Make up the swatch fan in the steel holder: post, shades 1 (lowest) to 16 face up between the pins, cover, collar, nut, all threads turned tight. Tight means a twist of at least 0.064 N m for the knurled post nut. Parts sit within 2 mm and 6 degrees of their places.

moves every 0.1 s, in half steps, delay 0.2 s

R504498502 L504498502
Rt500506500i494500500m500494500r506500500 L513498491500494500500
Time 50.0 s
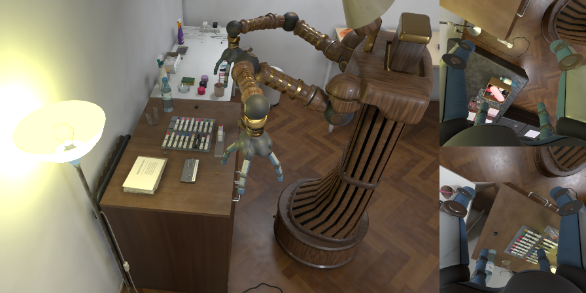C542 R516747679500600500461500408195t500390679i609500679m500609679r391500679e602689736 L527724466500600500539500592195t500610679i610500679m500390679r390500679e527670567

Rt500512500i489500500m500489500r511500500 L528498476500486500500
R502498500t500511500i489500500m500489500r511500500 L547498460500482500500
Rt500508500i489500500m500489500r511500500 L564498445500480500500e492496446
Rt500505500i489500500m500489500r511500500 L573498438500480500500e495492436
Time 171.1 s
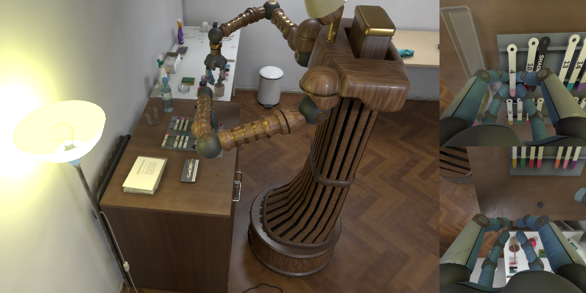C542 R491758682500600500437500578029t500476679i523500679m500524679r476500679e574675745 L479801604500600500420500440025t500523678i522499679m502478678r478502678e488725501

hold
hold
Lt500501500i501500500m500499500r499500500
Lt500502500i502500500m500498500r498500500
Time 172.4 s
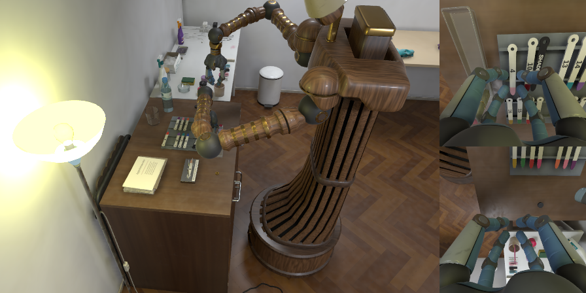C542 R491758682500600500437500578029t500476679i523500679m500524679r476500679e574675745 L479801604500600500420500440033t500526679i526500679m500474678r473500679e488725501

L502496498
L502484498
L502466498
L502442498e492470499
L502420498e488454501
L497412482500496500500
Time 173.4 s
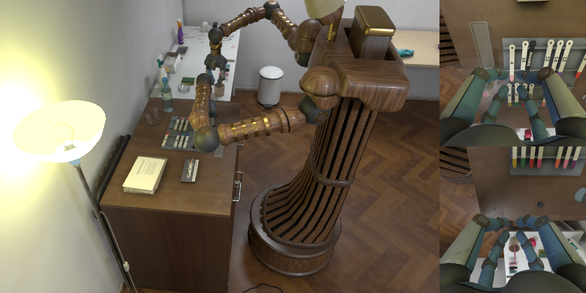C542 R491758683500600500437500578029t500476679i523500679m500524679r476500679e574675745 L477779601499600500423500437033t500526679i526500679m500474678r473500679e486714496

L475456408500488498500e524482426
L472466402500486498500e528486428
L472474400498486500500e532486425
L472480400498486500500e536494427
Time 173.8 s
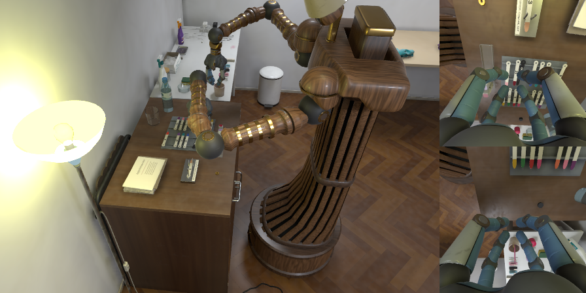C542 R491758682500600500437500578029t500476679i523500679m500524679r476500679e574675745 L471767583500600501429500429033t500526679i526500679m500474678r473500679e490708480

L472484398500486500500e541496429
L472488396500486500500e543498432
L472492396498486500500e543498436
L472494398498486500500e542498445
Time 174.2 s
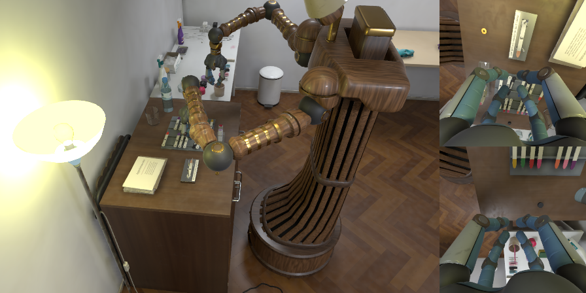C542 R491758682500600500437500578029t500476679i523500679m500524679r476500679e574675745 L464762561500600501437500422033t500526679i526500679m500474678r473500679e499706462

L474496398500488500500e546498444
L480498395500488500500e548498446
L484498395498486500500e548502450
L486498395498486500500e547498454
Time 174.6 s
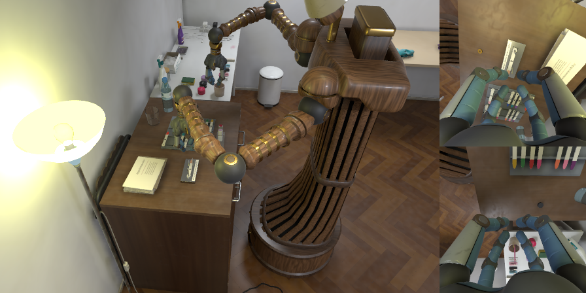C542 R491758682500600500437500578029t500476679i523500679m500524679r476500679e574675745 L457761535500600501447501415033t500526679i526500679m500474678r473500679e512706444

R502500498 L488498395500486500500e549500456
R498508476 L492498394500486500500e551502458
R494516448 L496498394498486500500e549498462
R492526424 L500502394498488500500e553500462
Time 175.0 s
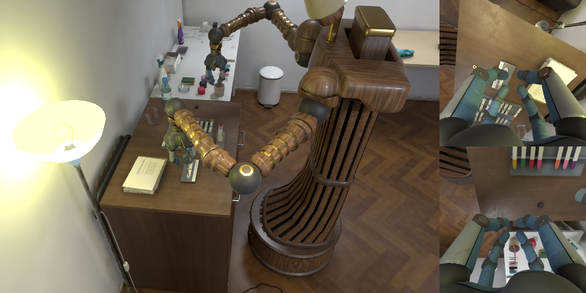C542 R491758682500600500437500578029t500476679i523500679m500524679r476500679e574676745 L454761515500600501455501411033t500526679i526500679m500474678r473500679e521706436

R489530411500502500500 L500502394498488500500e551504466
R489532407 L504500395500486500500e552502468
R489534407 L510500395500486500500e552500470
R489532407 L514500395498486500500e552498472
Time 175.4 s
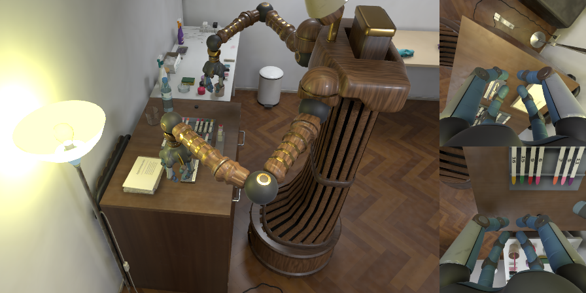C542 R489763667500600500437500578029t500476679i523500679m500524679r476500679e562678740 L453761491500600500464500407033t500526679i526500679m500474678r473500679e534706427

R489532409 L516500396498486502500e548498476
R489532409 L518502398498486502500e548502478
R489532409 L520502398498486500500e549504480
R489532409 L522502398498486500500e547500482
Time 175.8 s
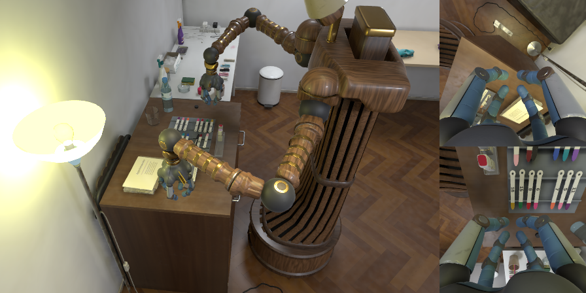C542 R485771646500600500438500578029t500476679i523500679m500524679r476500679e544682730 L455762468500600501474501403033t500526679i526500679m500474678r473500679e547706420

R487532411 L524502400500488500500e543498485
R489534411498502500500 L528502401500488500500e541500487
R489532409 L530502401498486500500e537502489
R489532409 L530502401498486500500e539496489
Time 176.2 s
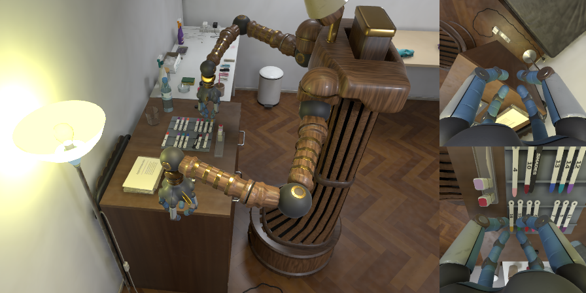C542 R482778625500600501438500578029t500476679i523500679m500524679r476500679e528688717 L459763444500600501484501401033t500526679i526500679m500474678r473500679e559706415

R489534411500500502500 L532502401498486500500
R492532428 L532502401498486500500
R496530448e472524450 L530502401498486500500
R498526470e484516469 L526500418498490500500
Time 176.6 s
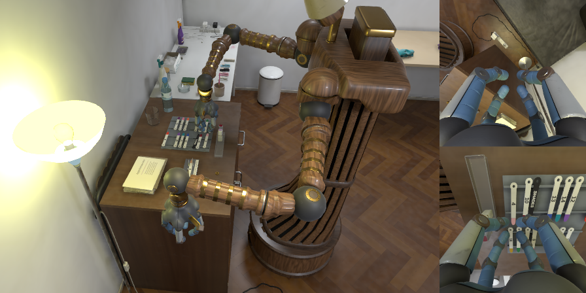C542 R479786605501600501439500579029t500476679i523500679m500524679r476500679e515694700 L465764422500600501495501400033t500526679i526500679m500474678r473500679e568706412

R499522486 L521498440498492500500
R502514494 L514500469
hold
hold
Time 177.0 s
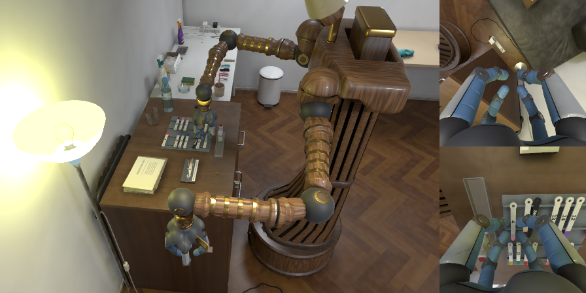C542 R478793596500600501439499579029t500476679i523500679m500524679r476500679e511699692 L470765403500600501503501400033t500526679i526500679m500474678r473500679e574706411

hold
hold
L502496502
R502498504
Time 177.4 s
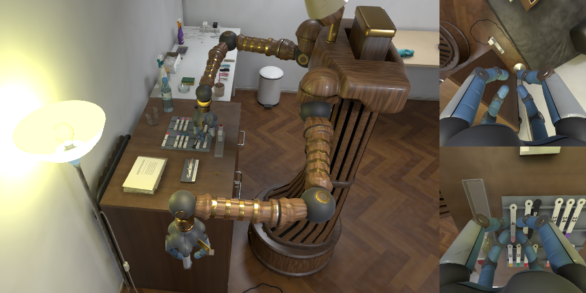C542 R477793596500600500439500579029t500476679i523500679m500524679r476500679e511699692 L470765402500600500504500400033t500526679i526500679m500474678r473500679e574706411

R502498506 L502494506
hold
R502498504
hold
hold
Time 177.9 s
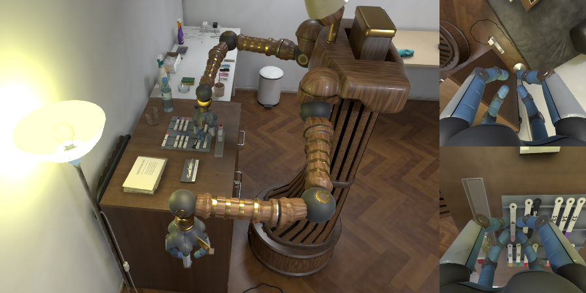C542 R477793597500600500439500579029t500476679i523500679m500524679r476500679e511699693 L470764402500600500504500400033t500526679i526500679m500474678r473500679e574706411

hold
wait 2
R502516500498502500500
R500532500
R500530502
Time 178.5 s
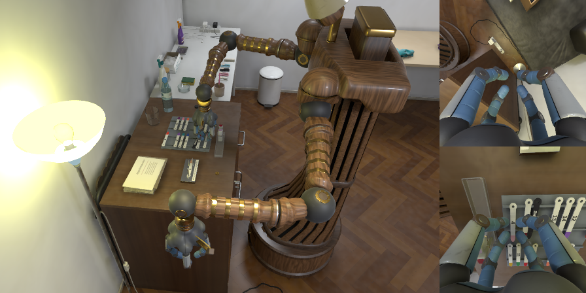C542 R477793597500600500439500579029t500476679i523500679m500524679r476500679e511699693 L470765402500600500504500400033t500526679i526500679m500474678r473500679e574706411

R502522502
R502514502
R502508502e495498490
Re495494490
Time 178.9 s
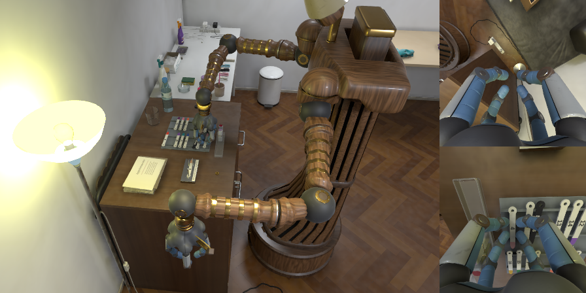C542 R477800597500600500439500579029t500476679i523500679m500524679r476500679e511703692 L470765402500600500504500400033t500526679i526500679m500474678r473500679e574706411

hold
hold
Rt500503500i497500500m500496500r503500500
Rt500506500i495500500m500494500r505500500
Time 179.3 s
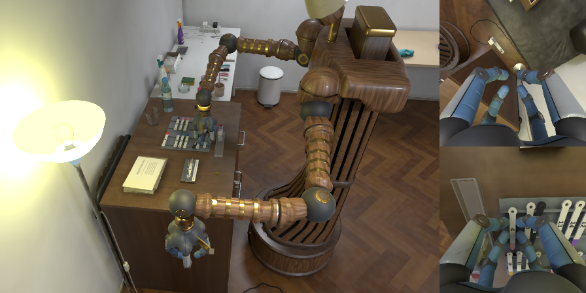C542 R477800596500600500439500579029t500476679i523500679m500524679r476500679e511703692 L470765402500600500504500400033t500526679i526500679m500474678r473500679e574706411

Ri495500500r505500500
Rt500506500i494500500m500493500r506500500
Rt500503498i496500498m500495497r504500498
Rt500505496i492500495m499491494r508500495
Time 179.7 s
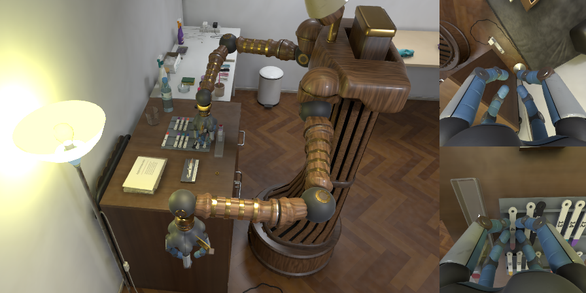C542 R477800596500600500439500579020t500481680i520500680m501520680r480500680e511703692 L470765402500600500504500400033t500526679i526500679m500474678r473500679e574706411

Ri493499495
Rt500505498i493499497m499493497r507501497
Rt500504499i494499497m499493497r507501497
hold
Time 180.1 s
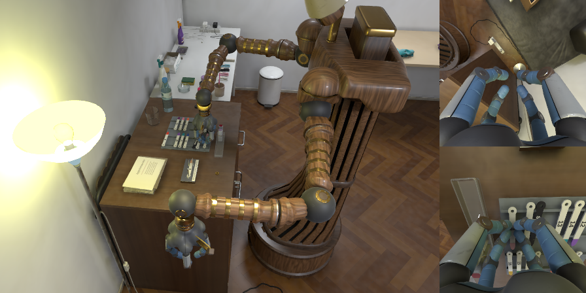C542 R477800597500600500439500579011t500484677i516501677m501515677r484499677e511703692 L470765402500600500504500400033t500526679i526500679m500474678r473500679e574706411

hold
R502490502
R502476502
R502456502
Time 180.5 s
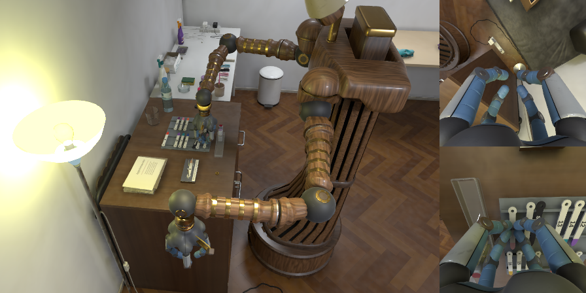C542 R477800597500600500439500579010t500485677i516501677m502515677r484498678e511703692 L470765402500600500504500400033t500526679i526500679m500474678r473500679e574706411

R502440500
R499428490e493462490
R494426472e486460471
R484444443500498498500e474478444
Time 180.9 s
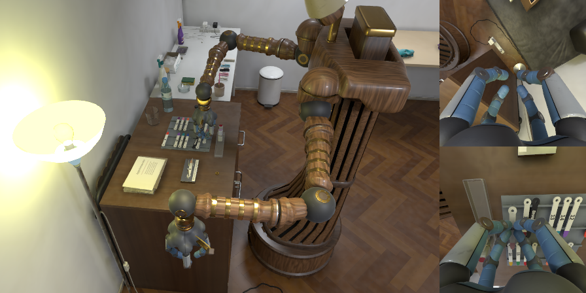C542 R477790596500600499439500580010t500485678i516501677m502515677r484498678e511699693 L470765402500600500504500400033t500526679i526500679m500474678r473500679e574706411

R474466418e463492417
R473486406500498500500e462504403
R470496402e466510398
R470500402498498500500e470514398
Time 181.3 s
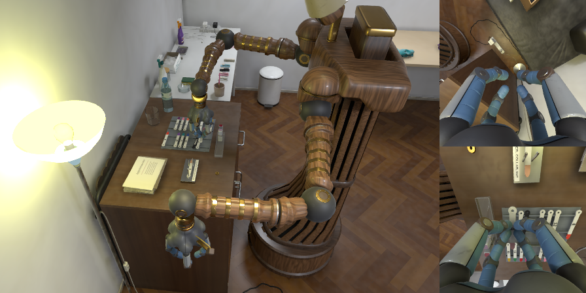C542 R471779579501600500438501579010t500485678i516501677m502515677r484498678e504693677 L470764402500600500504500400033t500526679i526500679m500474678r473500679e574705411

R470496402498496500500e476510398
R470498404e482508395
R473500408498498502500e488508397
R478502425498498502500
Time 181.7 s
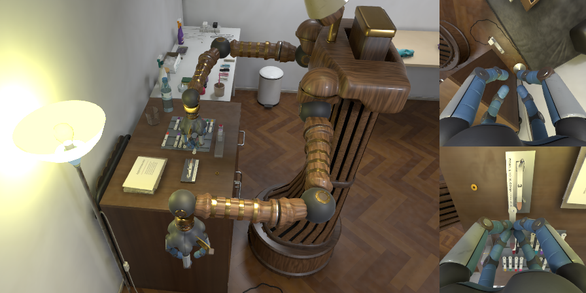C542 R465779560502600499437502577010t500485678i516501677m502515677r484498678e500694661 L470765402500600500504500400033t500526679i526500679m500474678r473500679e574706411

R484504449498498502500
R490508471
R495508484
R500504494
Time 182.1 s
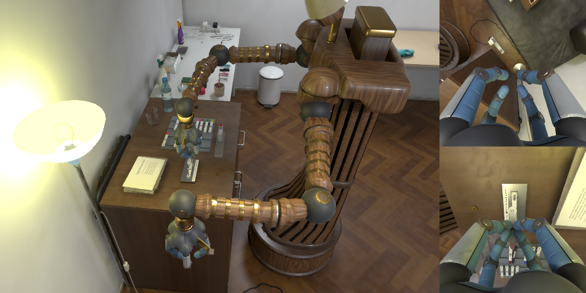C542 R460780545502600499436502577010t500485678i516501677m502514677r484498678e498696643 L470765402500600500504500400033t500526679i526500679m500474678r473500679e574706411

hold
hold
hold
hold
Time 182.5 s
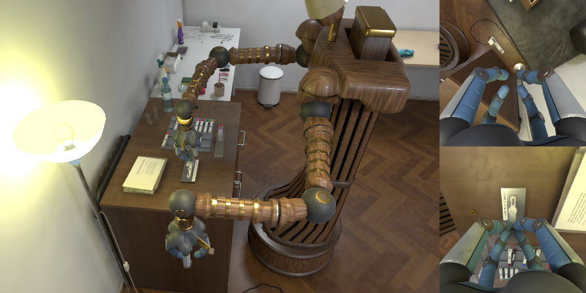C542 R459781543501600499436502577010t500485678i516501677m502514677r484498678e498697640 L470765402500600500504500400033t500526679i526500679m500474678r473500679e574706411

hold
R502506494500498500500
R499514486
R499514490500498500500 L502498502
R502508498
R502510502
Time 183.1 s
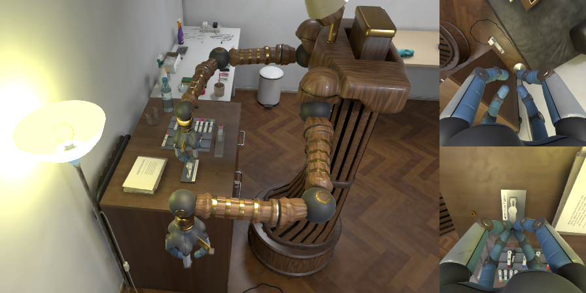C542 R459783541502600499435502576010t500485678i516501677m502514677r484498678e498699638 L470765402500600500504500400033t500526679i526500679m500474678r473500679e574706411

R502512504
R504514504
R502516502e501508490
R502524500e501510486
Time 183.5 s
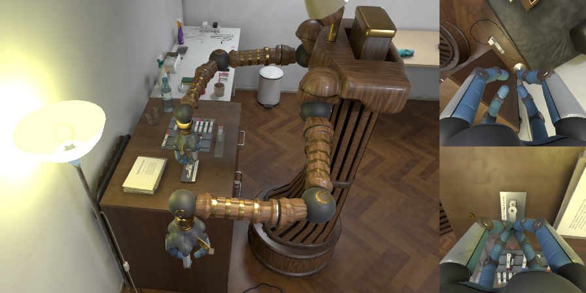C542 R459786541502600499435502576010t500485678i516501677m502514677r484498678e498701638 L470765402500600500504500400033t500526679i526500679m500474678r473500679e574706411

R502530502
R502534502
R502534502
R504530502
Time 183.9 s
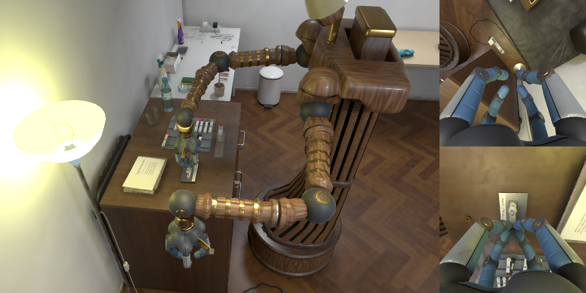C542 R459792541502600499435502576010t500485678i516501677m502514677r484498678e498704637 L470765402500600500504500400033t500526679i526500679m500474678r473500679e574706411

R502518502
R502506502t500500499i498499498m498498498r502502498
Rt500493500i506499500m498507500r494502500
Rt500489501i511499501m498512501r489502501
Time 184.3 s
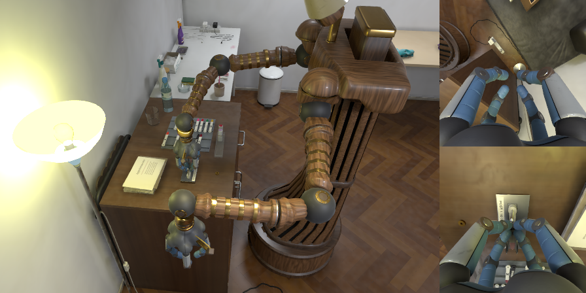C542 R459797541502600499435502576010t500485678i516501677m502514677r484498678e499707636 L470765402500600500504500400033t500526679i526500679m500474678r473500679e574706411

Rt500489502i512499502m499513503r489502502
Rt500494501i507500502m500508502r492501502
Rr497500501
hold
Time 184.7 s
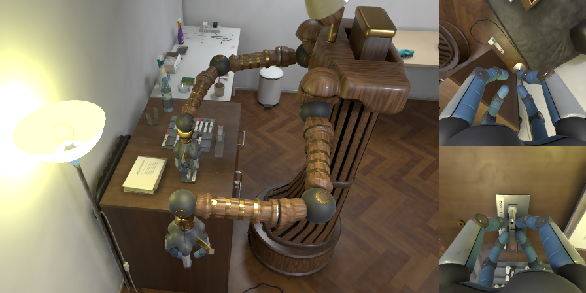C542 R459798541502600499435502576030t500474678i524500678m500524678r475500678e499707636 L470765402500600500504500400033t500526679i526500679m500474678r473500679e574706411

hold
R502482502
R502460502e497478492
R502434502e498464498
R501422508e496460500
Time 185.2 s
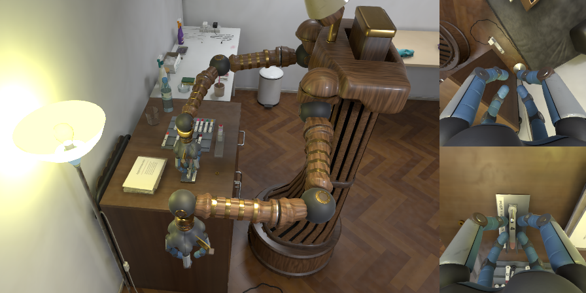C542 R459796541502600499435502576035t500472679i527500679m500527679r473500679e499706637 L470765402500600500504500400033t500526679i526500679m500474678r473500679e574706411

R497446534e498472522 Le492498501
R489480565t500502500i497500500m500497500r503500500e500492548
R481494592t500505500i495500500m500495500r506500500e501498566
R480502606500502500500i495500500m500495500e504500574
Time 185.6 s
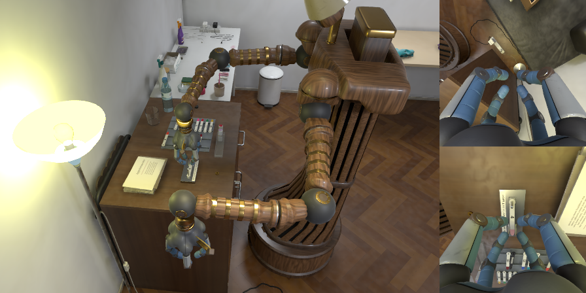C542 R458783544501600499435502576035t500472679i527500679m500527679r473500679e498698641 L471765402500600500504500400033t500526679i526500679m500474678r473500679e574706411

R478498608t500501500i497500499m500498499r503500499e508498576
R480496606t500504498i493500497m500493497r507500497e512500575
R480498608502500500500t500501499i498500499m500498499r502500499e516500575
R480500608t500503499i495500498m500495498r505500498e517502569
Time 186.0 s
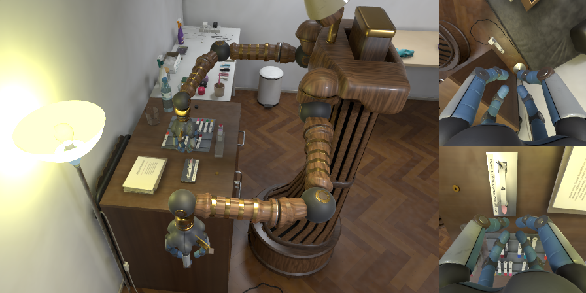C542 R453783568501600498435502576026t500477679i522500679m500522678r478500679e500697664 L470764402500600500503500400033t500526679i526500679m500474678r473500679e574705411

R478496606502502500500t500504498i494500497m500494497r507500497e519498567 Le492494501
R478498608i494500497r506500497e521496563
R480500608e523500562 Le492512503
R480496608t500501500e527498562
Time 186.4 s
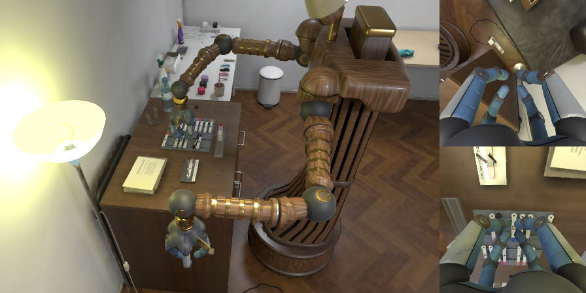C542 R449783589501600499436501577017t500480677i517500676m500517676r484500676e504696677 L470764402500600500504500400033t500526679i526500679m500474678r473500679e574704411

R480502608e524502556
R478498606502502502500e526500552 Le490502501
R480506606t500496503i508500504m500508504r491500504e526504546
R480512600e525508542
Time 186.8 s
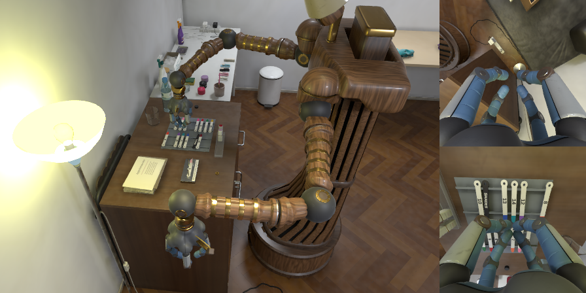C542 R444783613501600499436501577012t500483676i513500675m500514674r487500675e511695692 L470764402500600500504500400033t500526679i526500679m500474678r473500679e574706411

R488530575e516520525
R493540545e509526511
R495534518e502518500
R501528508
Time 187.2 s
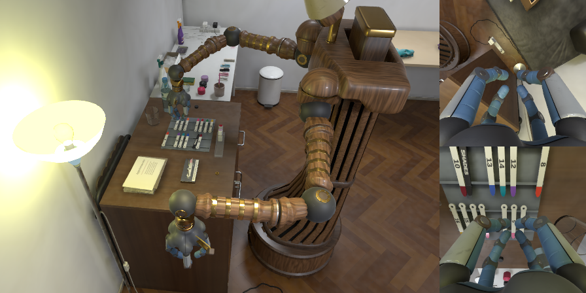C542 R440787633500600500437500577022t500479679i520500678m500521678r479500678e517698702 L471765402500600500504500400033t500526679i526500679m500474678r473500679e574706411

R502512502
hold
hold
hold
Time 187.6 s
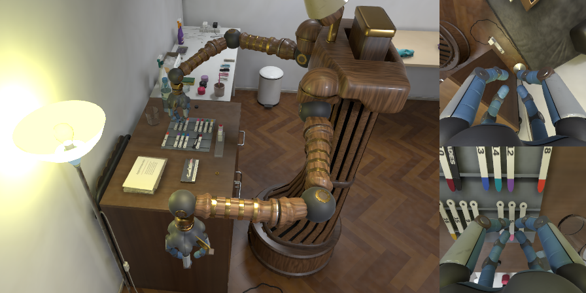C542 R439793636500600500437500577023t500479679i521500678m500522678r478500678e517701703 L470765402500600500504500400033t500526679i526500679m500474678r473500679e574705411

R502500502
hold
hold
hold
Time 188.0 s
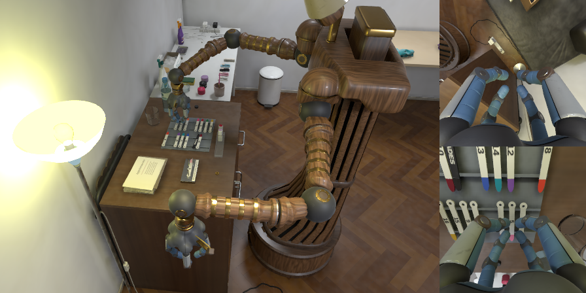C542 R439793636500600500437500577023t500479679i521500678m500522678r478500678e517701703 L470765402500600500504500400033t500526679i526500679m500474678r473500679e574705411

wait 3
R504514504500502500500
R506530504500504500500
R506528502
R504516502
R502512502
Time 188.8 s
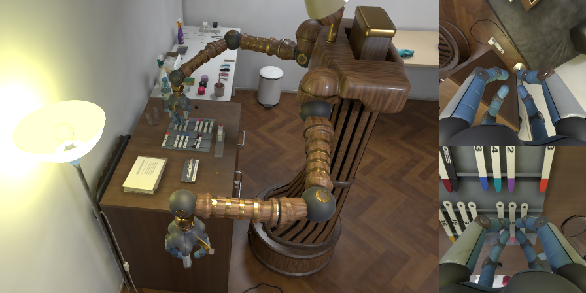C542 R440796636500600500438500578023t500479679i521500678m500522678r478500678e517703703 L470765402500600500504500400033t500526679i526500679m500474678r473500679e574705411

R502512502
hold
R502502502
Rt500503500i498500501m500498501r502500501
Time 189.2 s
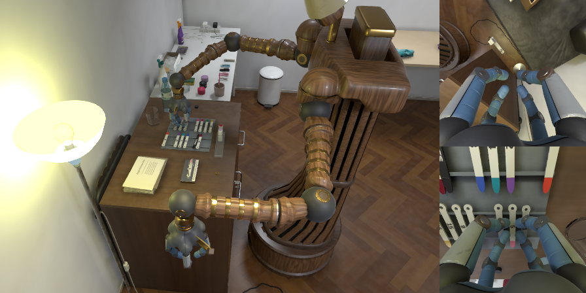C542 R440800636500600500438500578023t500479679i521500678m500522678r478500678e517705702 L470765402500600500504500400033t500526679i526500679m500474678r473500679e574705411

Rt500505500i496500501m500496501r504500501
Rt500501500i500500501m500495500r505500500
Rt500502499i498500499m500498499r502500499
Rt500505497i493499496m500494496r506500496
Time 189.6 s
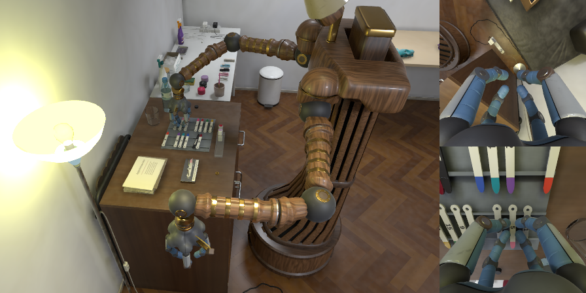C542 R440800636500600500438500578021t500481679i520500680m500521680r479500680e517705702 L470765402500600500504500400033t500526679i526500679m500474678r473500679e574705411

Rt500506497i490499495m500492496r507501496
Rm499494497
Rt500504498i494499497m499495497r505501497
Ri494499497m499494497r506501497
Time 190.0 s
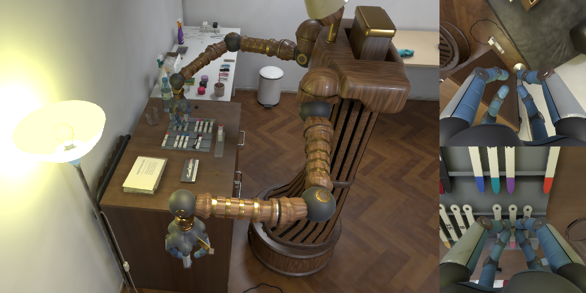C542 R440800636500600500438500578014t500483678i517501678m501517677r483499678e517705702 L470765402500600500504500400033t500526679i526500679m500474678r473500679e574705411

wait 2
R504488502e496490494
R504474502e496482496
R502456502e500476502
R502442500e500472502
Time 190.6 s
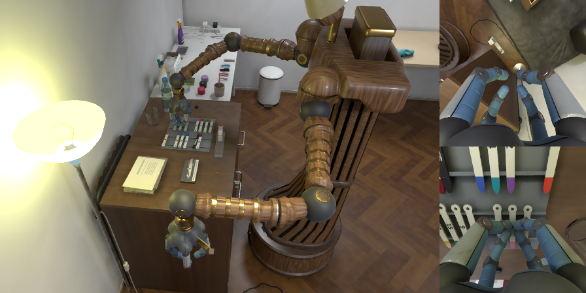C542 R440799636500600500438500578011t500485677i516501677m501516677r484499677e517704703 L470765402500600500504500400033t500526679i526500679m500474678r473500679e574705411

R503426488e496464494
R510424471e489464489 Le494504502
R515442441e480474471
R521468414e472490454
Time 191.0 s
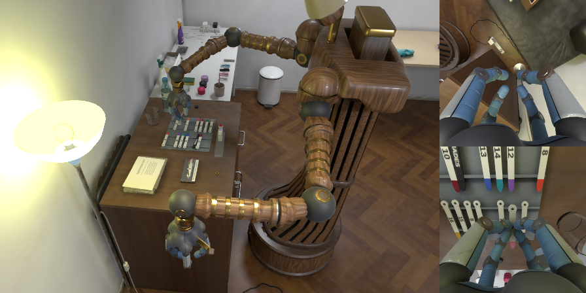C542 R440787635500600500438500578011t500485677i516501677m501516677r484499677e517698703 L470765402500600500504500400033t500526679i526500679m500474678r473500679e574705411

R522484398498498500500e465492441
R524496396
R526498396
R528498397e466508428
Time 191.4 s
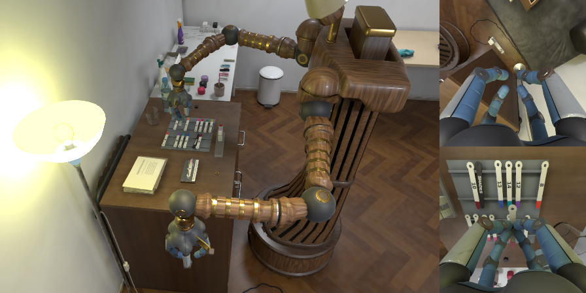C542 R444779618500600500437500578011t500485677i516501677m501516677r484499677e512693696 L470765402500600500504500400033t500526679i526500679m500474678r473500679e574706411

R528500397498498498500e468506424
R526500398e472504424
R526498398e474508422
R524498398e475508416
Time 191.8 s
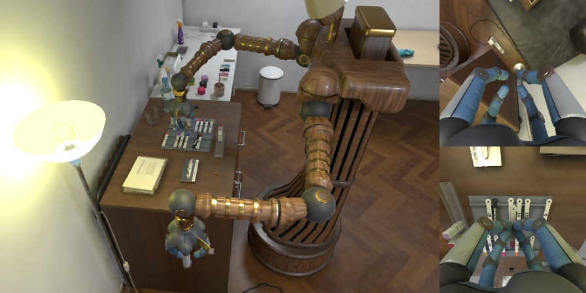C542 R449779594501600499437501578011t500485677i516501677m501516677r484499677e506694681 L470764402500600500504500400033t500526679i526500679m500474678r473500679e574706411

R526498396498498500500e477506414
R526498398e481504411
R526498398
R524500402
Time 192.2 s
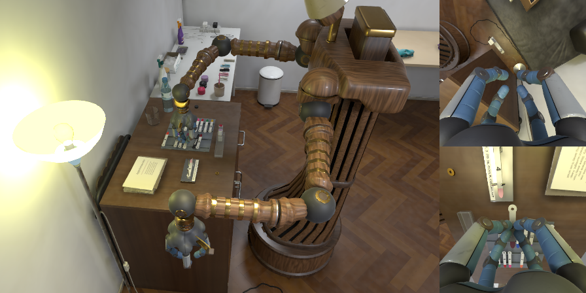C542 R454779568501600499436502577011t500485677i516501677m501516677r484499677e500694659 L470765402500600500504500400033t500526679i526500679m500474678r473500679e574706411

R520502422498498500500
R516504447e498508448
R510506469e499504464
R507506483
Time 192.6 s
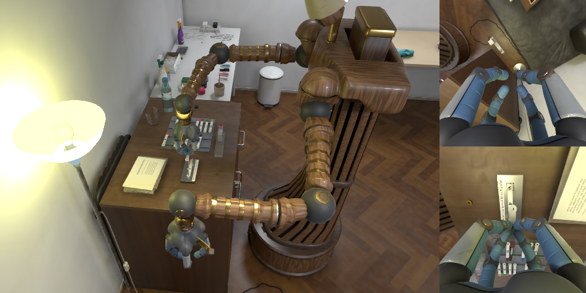C542 R458779549502600499436502577011t500485677i516501677m501516677r484499677e498696646 L470765402500600500504500400033t500526679i526500679m500474678r473500679e574706411

R506504494
hold
hold
hold
